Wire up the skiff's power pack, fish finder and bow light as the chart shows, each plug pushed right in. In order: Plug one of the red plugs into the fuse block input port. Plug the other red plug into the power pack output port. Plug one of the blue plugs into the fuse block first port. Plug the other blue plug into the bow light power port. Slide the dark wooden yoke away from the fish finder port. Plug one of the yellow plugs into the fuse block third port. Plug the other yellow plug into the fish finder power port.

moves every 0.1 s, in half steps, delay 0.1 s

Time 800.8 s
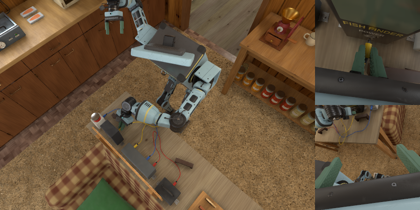C563 R418738502496566425412533534110e445755593 L424815367463584459427501568011e515772361

L487502485502500499500
L485500485
L483502484
L483502484
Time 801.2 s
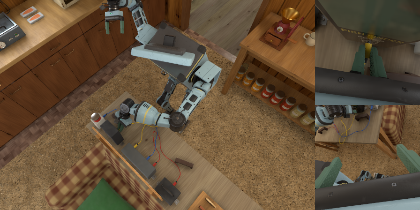C563 R419737502496566425412533534110e445755593 L422815365464585461427501568011e514773362

L483502484
L485502485
L488502489
L492502494
L495502497
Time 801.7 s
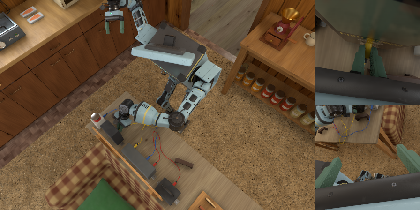C563 R419737502496566425412533534110e445755593 L422815364465585461427501568011e513773362

L498502499
hold
hold
L498502501
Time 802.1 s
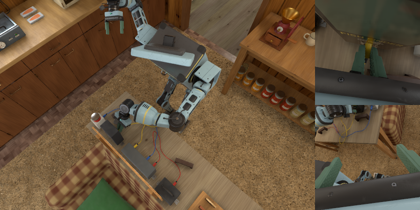C563 R418738502496566425412533534110e445755593 L422815364464584461427500568011e514773362

L499502502
L501502504
hold
hold
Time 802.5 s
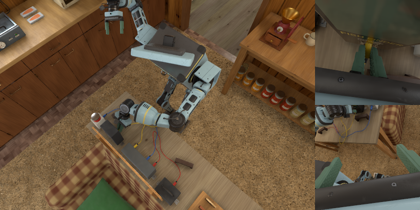C563 R418738502496566425412533534110e445755593 L422815364463584460427500568011e514773361

hold
L501500502500500500515
hold
hold
L500500500
